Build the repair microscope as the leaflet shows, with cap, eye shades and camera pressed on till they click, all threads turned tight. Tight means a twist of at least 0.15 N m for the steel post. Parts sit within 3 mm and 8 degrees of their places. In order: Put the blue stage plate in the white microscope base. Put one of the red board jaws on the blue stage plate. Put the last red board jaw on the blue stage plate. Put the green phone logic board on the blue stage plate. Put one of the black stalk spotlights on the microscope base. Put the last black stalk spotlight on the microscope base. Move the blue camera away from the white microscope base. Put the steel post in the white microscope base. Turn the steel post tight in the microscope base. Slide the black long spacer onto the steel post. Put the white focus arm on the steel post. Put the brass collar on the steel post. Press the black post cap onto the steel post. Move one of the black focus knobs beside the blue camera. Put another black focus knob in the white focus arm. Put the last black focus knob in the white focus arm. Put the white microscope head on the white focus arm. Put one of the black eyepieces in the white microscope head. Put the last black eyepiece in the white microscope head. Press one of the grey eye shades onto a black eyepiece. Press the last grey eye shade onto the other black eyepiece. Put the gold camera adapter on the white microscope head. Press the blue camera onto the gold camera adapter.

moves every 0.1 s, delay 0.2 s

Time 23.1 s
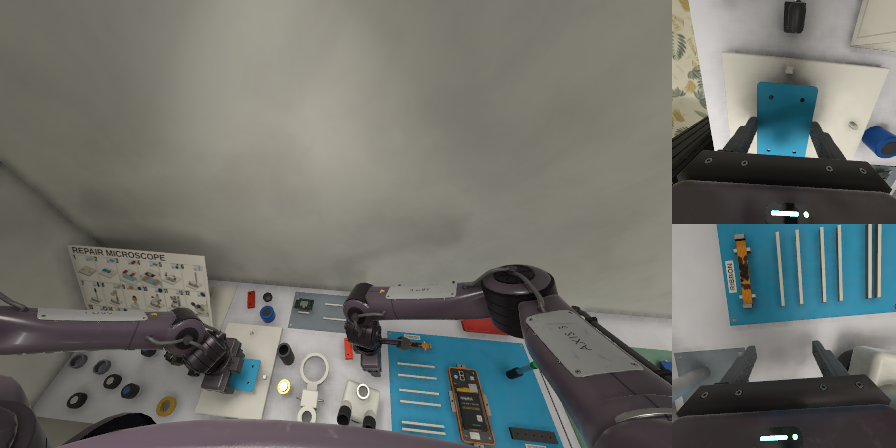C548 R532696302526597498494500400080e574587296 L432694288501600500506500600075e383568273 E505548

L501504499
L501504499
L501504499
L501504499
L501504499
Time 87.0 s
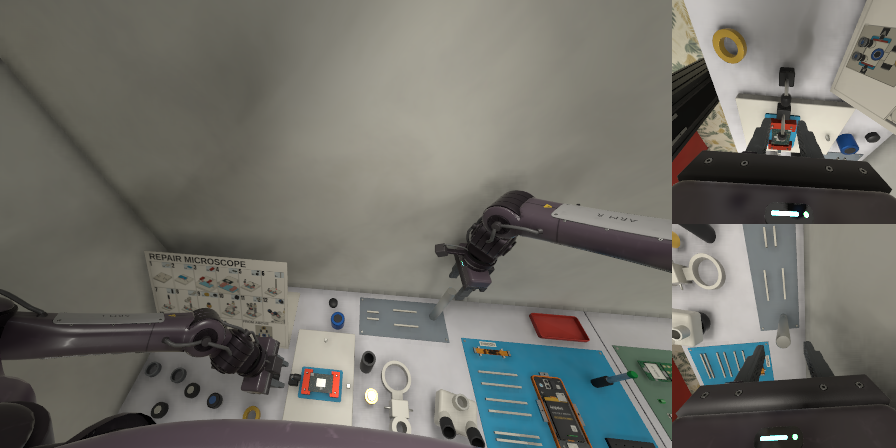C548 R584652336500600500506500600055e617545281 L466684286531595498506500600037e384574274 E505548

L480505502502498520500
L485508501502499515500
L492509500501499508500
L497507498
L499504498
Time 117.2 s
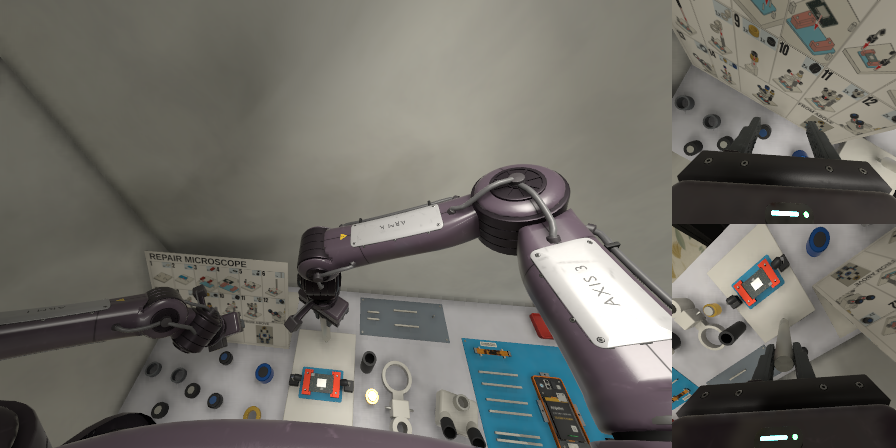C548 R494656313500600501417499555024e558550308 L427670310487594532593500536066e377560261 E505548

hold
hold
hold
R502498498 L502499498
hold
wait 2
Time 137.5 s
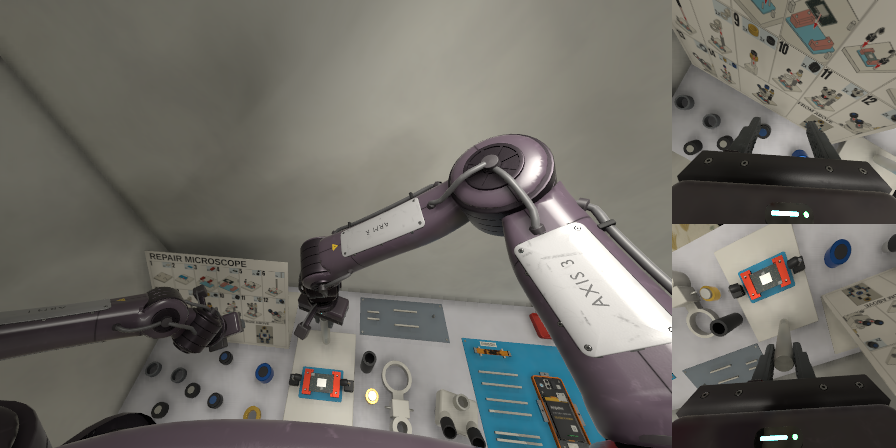C548 R494661313500600499406500534024e549541307 L427670310487594532593500536066e377561262 E505548

hold
R501499499500513500500
R501499499500535500500
R501499499500551500500
R501499499500556500500
R500499499500557501500
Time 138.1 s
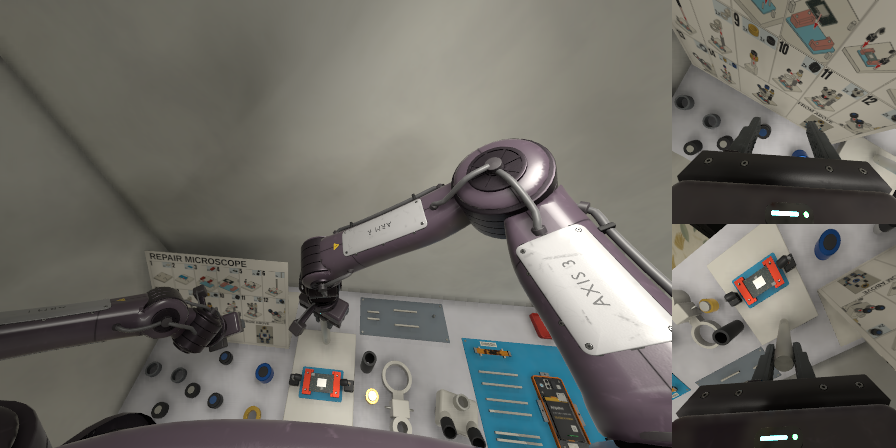C548 R494661313499600499431500572024e553545308 L427670310487594532593500536066e377560262 E505548

R500499499500557501500
R500499499500557501500
R500499499501557501500
R500499499501556501500
R500499500501556501500
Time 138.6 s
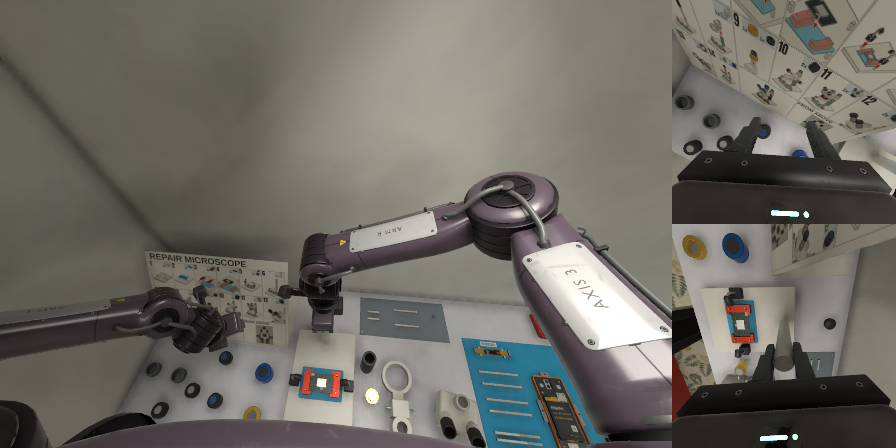C548 R494661313499600501531500595024e559557308 L427670310487594532593500536066e376560262 E505548

R500499500501556501500
R501499500501556501500
R501499500500557500500e500509498
R501499500500557500500e497501500
R501499500500556500500e496497500
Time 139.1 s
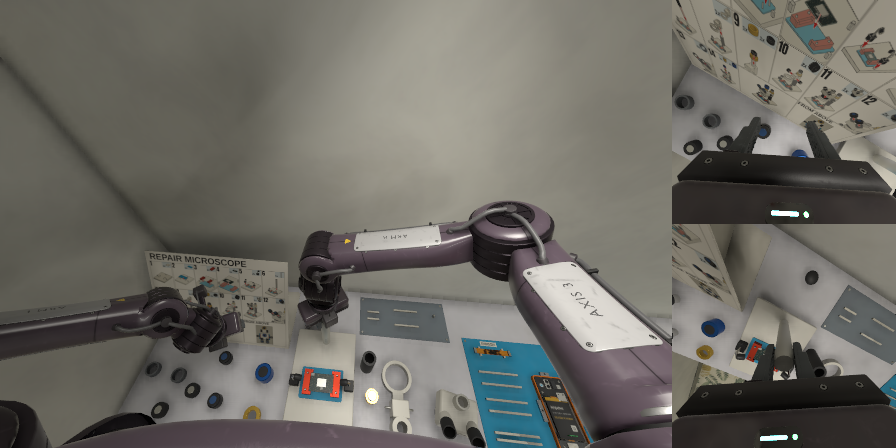C548 R494661314500600502598500518024e562565306 L427670310487594532593500536066e376560262 E505548

R501499500500557500500e495497501
R501499499500557500500e497499500
R501499499501557500500e497499500
R501499499501556500500e497500500
R501499499500557500500e498499500
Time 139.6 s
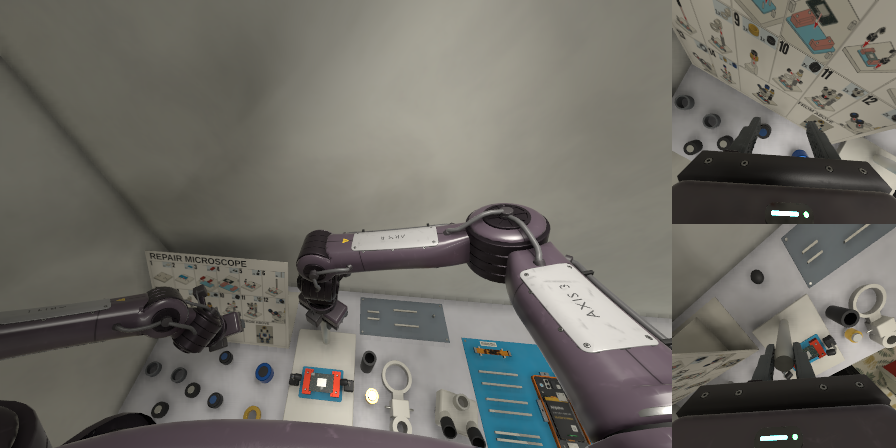C548 R494662313501600501570500429024e561565306 L427670310487594532593500536066e377561262 E505548

R501499499500557500500e499500500
R501499499501556500500e499500500
R501499499501557500500e499499500
R501499499501557500500e500499500
R501499499501557500500e501502499
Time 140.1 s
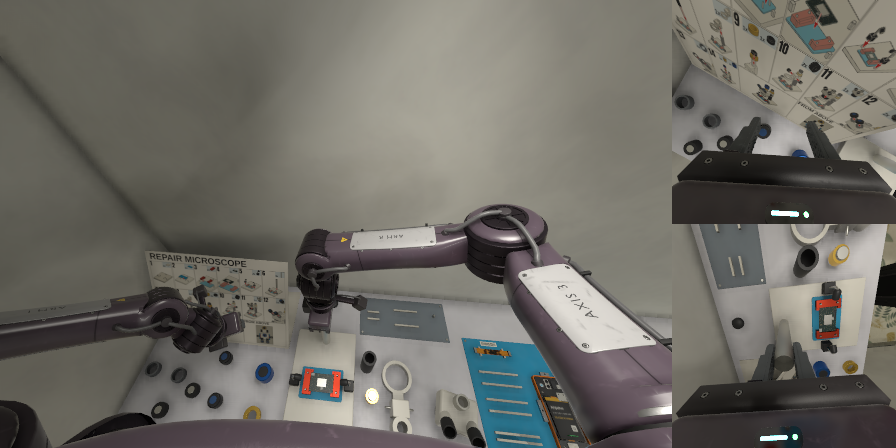C548 R494662313502600499471500404024e560565306 L427670310487594532593500536066e377560262 E505548

R501499499501557500500e502503499
R501499499501544500500
R501499499501520500500
R501499499501505500500
hold
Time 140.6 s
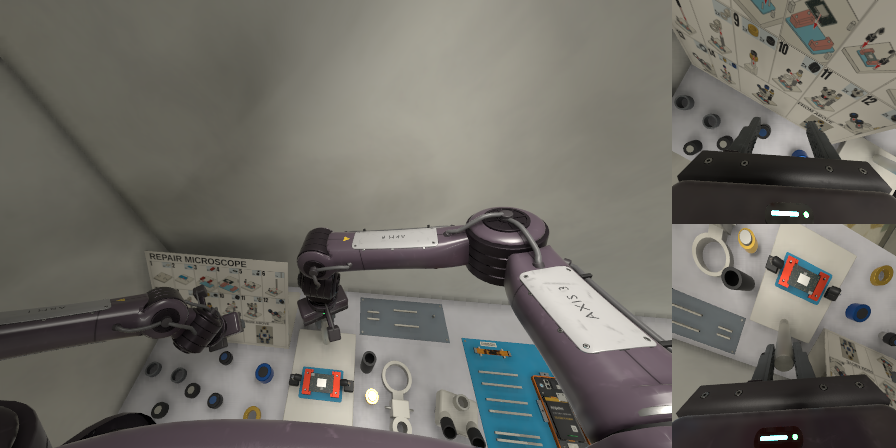C548 R494662313501600498406500467024e562567306 L427670310487594532593500536066e377561262 E505548

hold
R501499499500500500510
R501499499500500500509
hold
hold
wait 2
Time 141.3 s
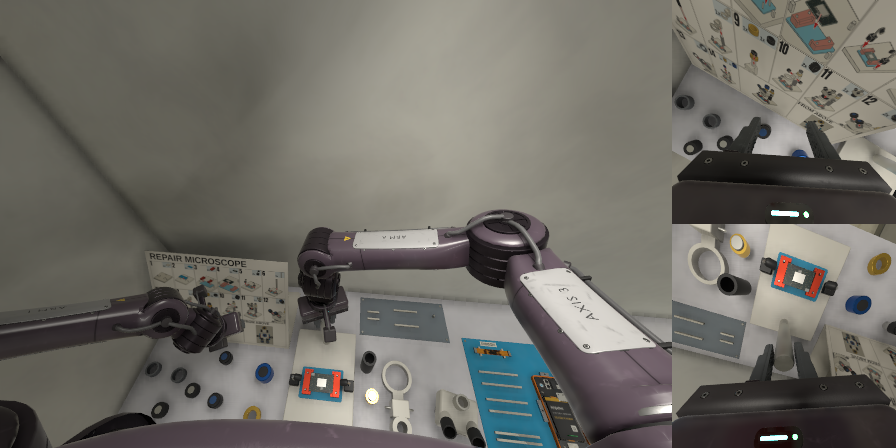C548 R494662313501600498405500468034e562567306 L427670310487594532593500536066e377561262 E505548

R501500498501487500500
R501500498501464500500e494488503
R501499499500449500500
R501499499500444500500
R501499499500443500500e491482503
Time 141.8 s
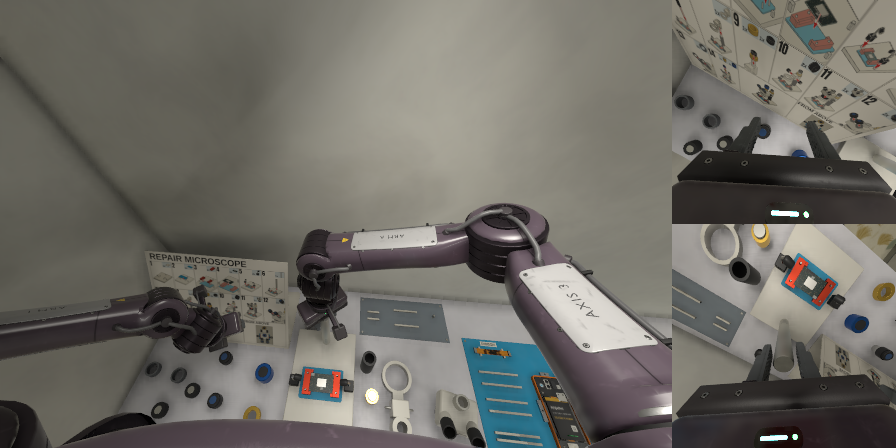C548 R494662313501600500438500422033e560563307 L427670310487594532593500536066e377560262 E505548

R502499499500443500500
R502499499500443500500
R501499499500444500500e488480501
R501499499500444500500
R501499499500443500500
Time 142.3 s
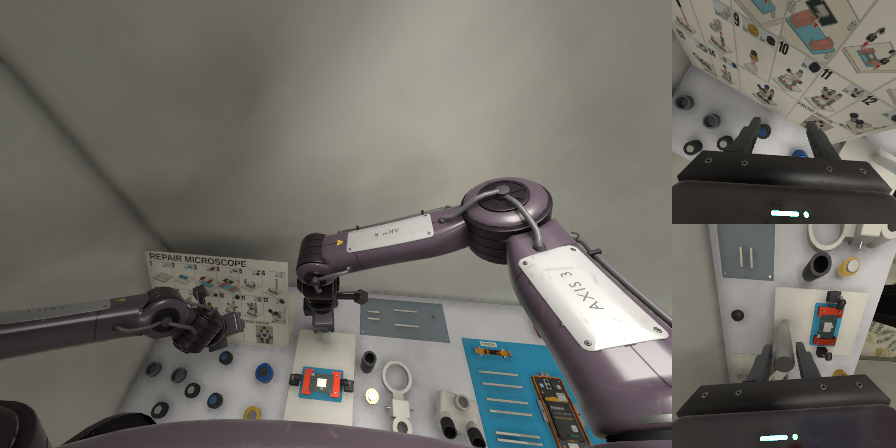C548 R494662313501600501529500404033e555553308 L427670310487594532593500536066e376560262 E505548

R501500498500443500500e487481499
R501499499501444500500
R501499499501444500500e493491499
R500499499500443500500e500501500
R501499499500443500500e503504501
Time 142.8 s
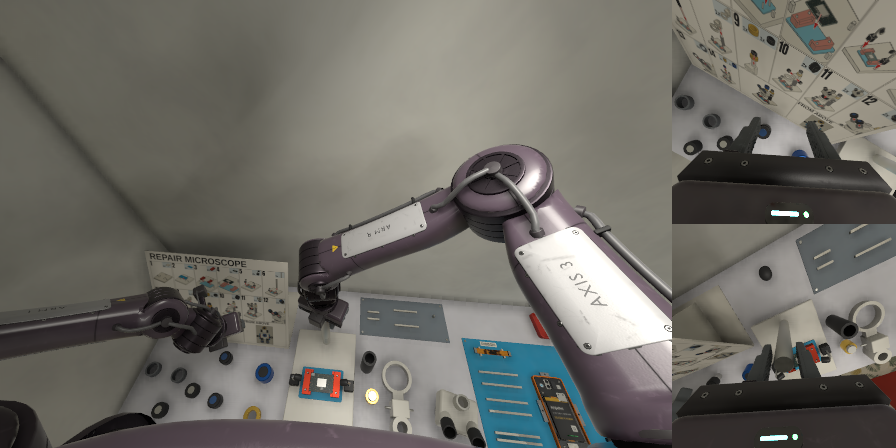C548 R494662313500600502598500481033e550543307 L427670310487594532593500536066e377561262 E505548

R502499499500444500500e501501500
R501500499500443500500e498499500
R500499499500443500500e499500500
R500499498500444500500e499500500
R501500498500444500500e499501500
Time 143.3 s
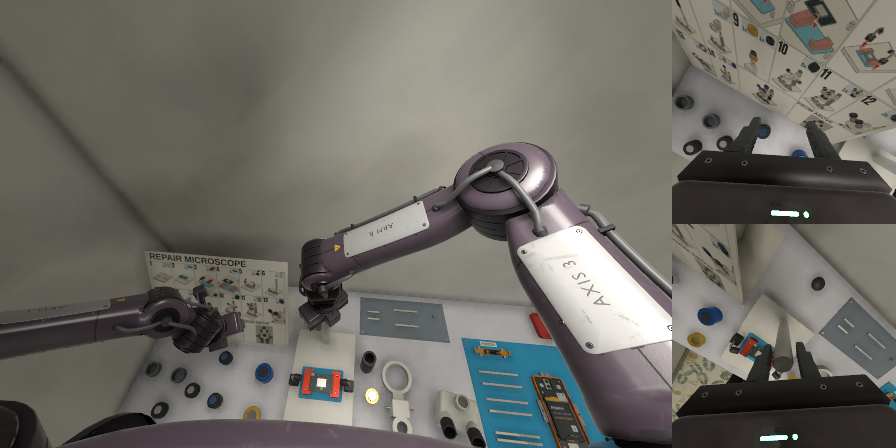C548 R494662314499600501563500578033e551543307 L427670310487594532593500536066e377560262 E505548

R501499499500443500500e499500500
R501499499500443500500e499501500
R501499499500443500500e500503501
R501500498500443500500e498501500
R501500498500443500500e494496499
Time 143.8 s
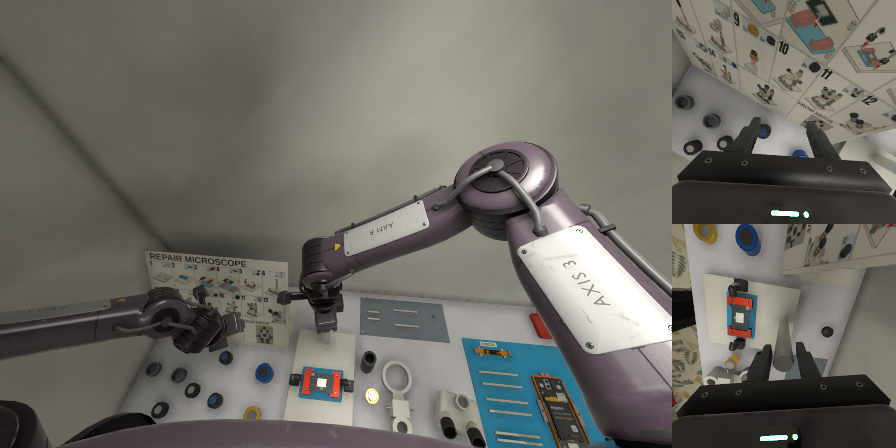C548 R494661313499600499461500592033e551543307 L427670310487594532593500536066e377561262 E505548

R501499499500443500500
R501499499500457500500
R501499499500480500500
R502499499500495500500
hold
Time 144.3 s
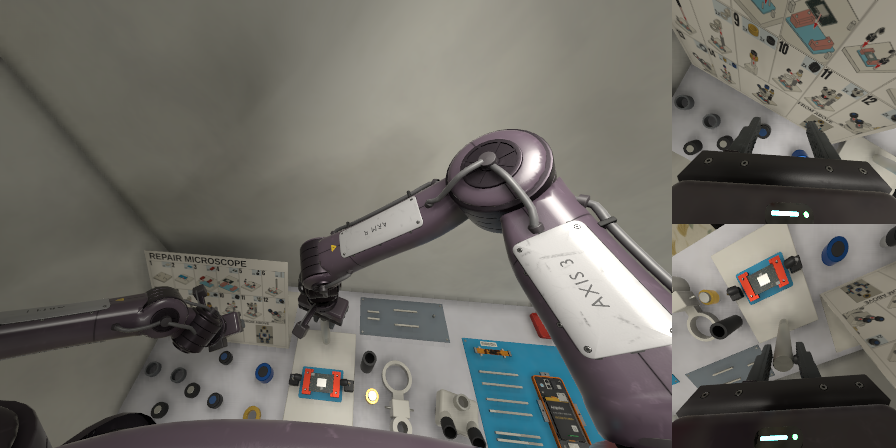C548 R494661313500600499406500534033e547539306 L427670310487594532593500536066e377560262 E505548

hold
R501500498500500500495
hold
hold
hold
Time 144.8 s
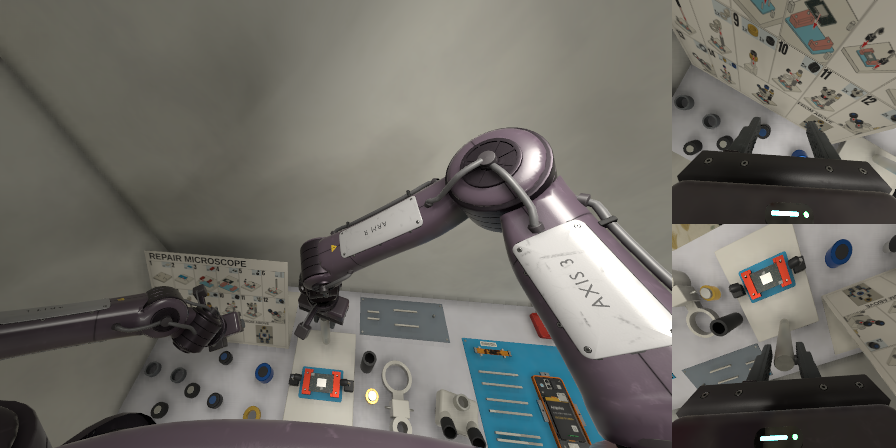C548 R494661313500600498406500533033e547539306 L427670310487594532593500536066e376560262 E505548

R501499499500500500495
hold
R501499499501500500495
hold
R501499499500513500500
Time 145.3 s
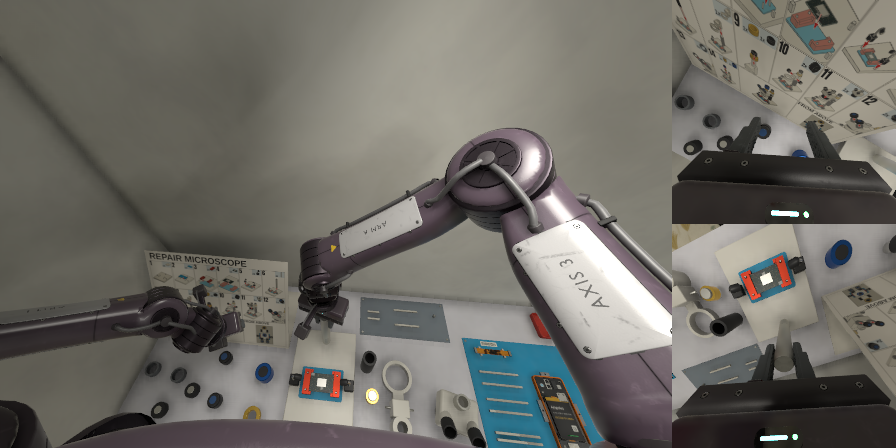C548 R494661313500600499406500533024e547539306 L427670310487594532593500536066e377560262 E505548

R501499499500536500500
R501499499500551501500
R501499499500556501500
R501499499500557501500
R501499499500557501500
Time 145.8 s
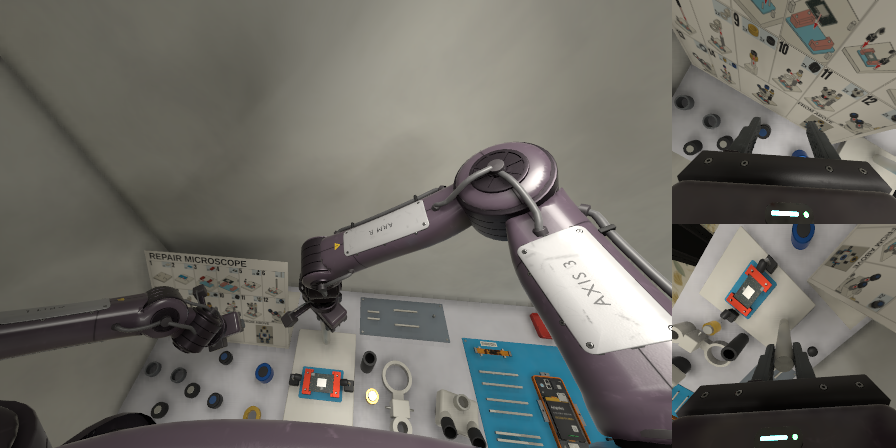C548 R494661313499600500447500585024e553545308 L427670310487594532593500536066e377560261 E505548

R501499499500556501500
R501499499500556501500
R501499499501556501500
R501499499501556501500
R501499500501557501500
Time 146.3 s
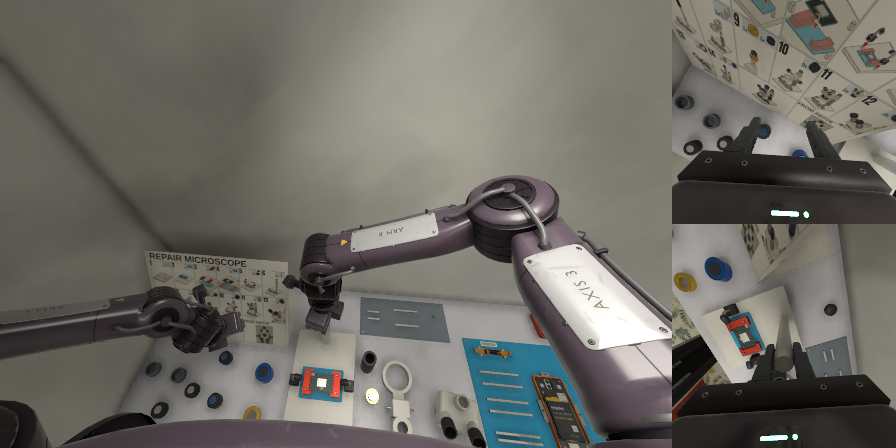C548 R494661313499600501559500581024e559557308 L427670310487594532593500536066e377560261 E505548

R501499499500557500500
R501499499500556500500
R501499499500556500500e499506498
R501499499501556500500e496499500
R501499499501556500500e496498500
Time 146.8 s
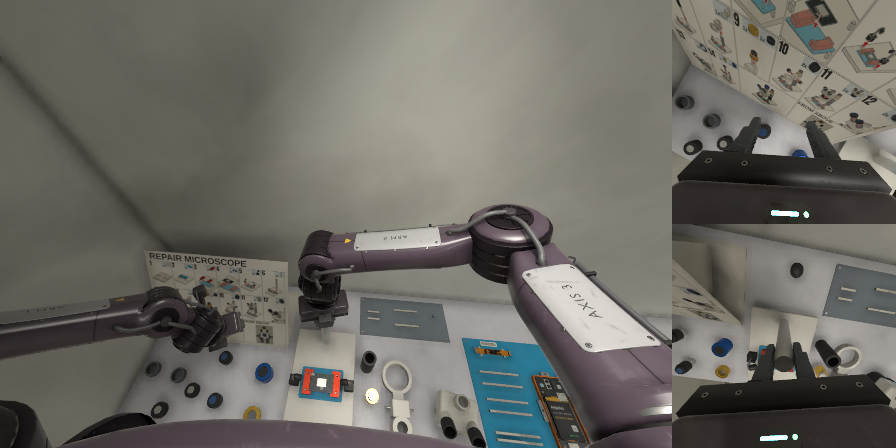C548 R494662313500600501600500497024e562565306 L427670310487594532593500536066e376560262 E505548

R501499499500556500500e496496501
R501499499500557500500e497499500
R501499499501557500500e497500500
R501499499501556500500e498500500
R501499499500556500500e498500500
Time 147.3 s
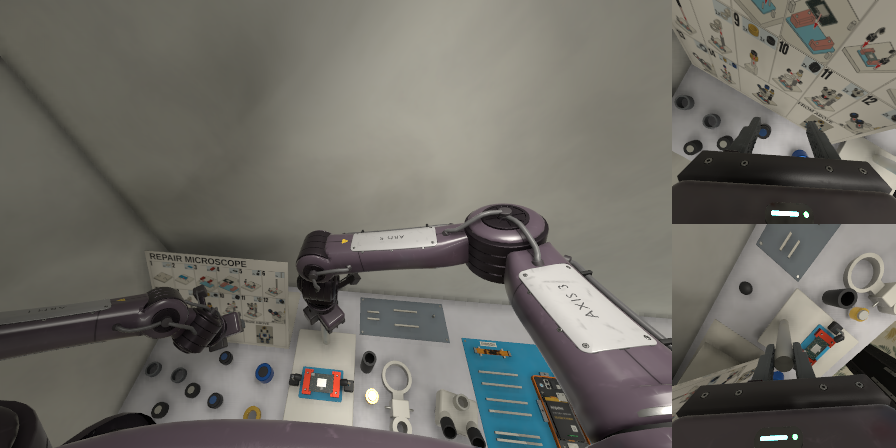C548 R494662313502600501535500406024e560565306 L427670310487594532593500536066e377561262 E505548

R501499499501557500500e499501500
R501499499501557500500e500502499
R501499499501556500500e500499500
R501499499501556500500e501502499
R501499499501557500500
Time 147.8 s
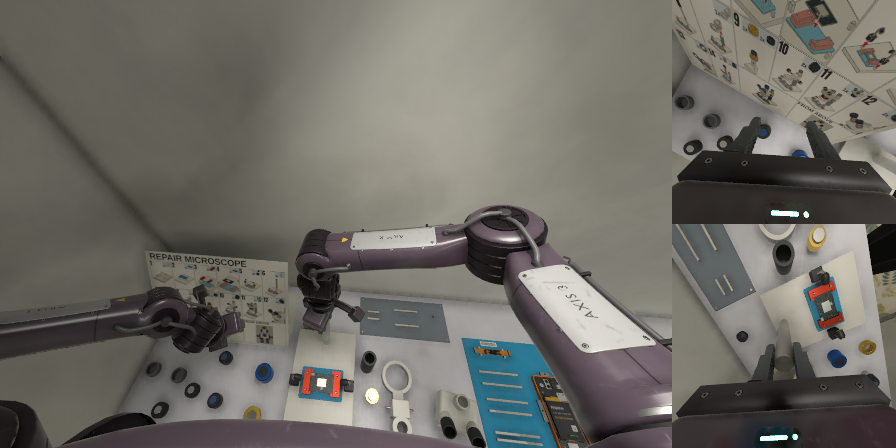C548 R494662313502600499443500418024e560565306 L427670310487594532593500536066e377560262 E505548

R501499499501544500500
R501499499501521500500
hold
hold
R501499499501500500510
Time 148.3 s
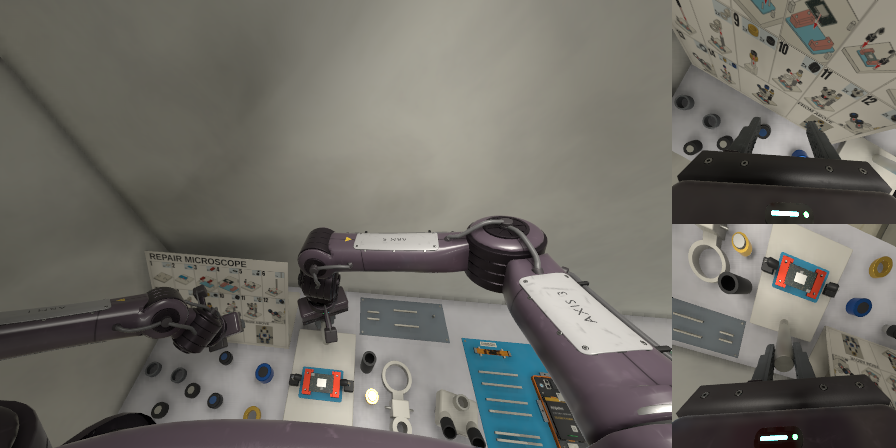C548 R494662313501600498406500466024e562570305 L427670310487594532593500536066e377561262 E505548

R501499499500500500509
hold
hold
R501499499501496500500
R501499499501477500500e496490503
R501500499500457500500
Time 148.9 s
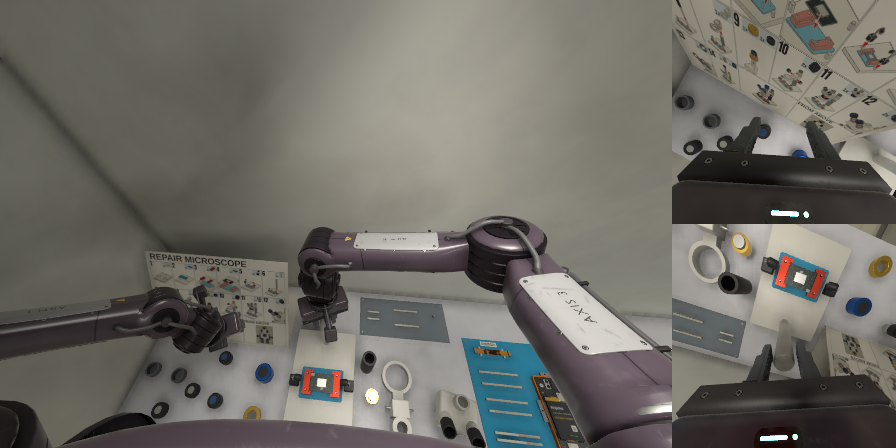C548 R494662313501600499407500464033e562569305 L427670310487594532593500536066e377561262 E505548

R501500498500448500500
R501499498500447500500e493483503
R501499499500446500500
R501499499500446500500
R501499499500446500500e491482502
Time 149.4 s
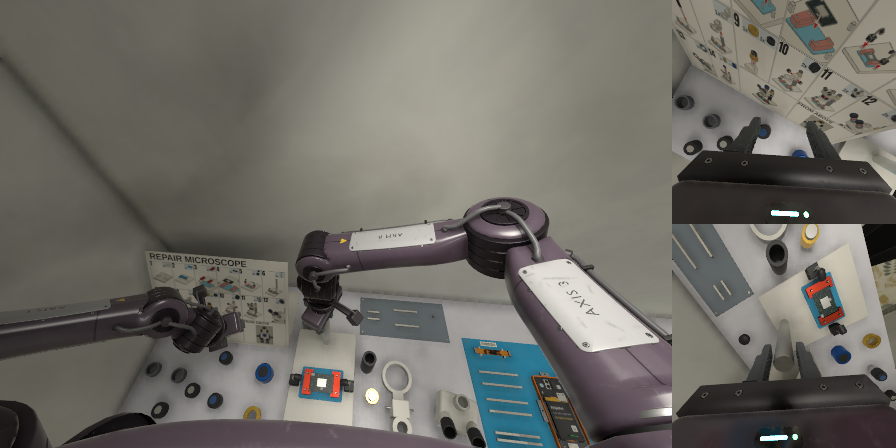C548 R494662313502600500474500404033e559561307 L427670310487594532593500536066e377561262 E505548

R501499499500446500500
R501499499500446500500
R501499499500447500500e490482500
R501499499500447500500
R501499499500447500500
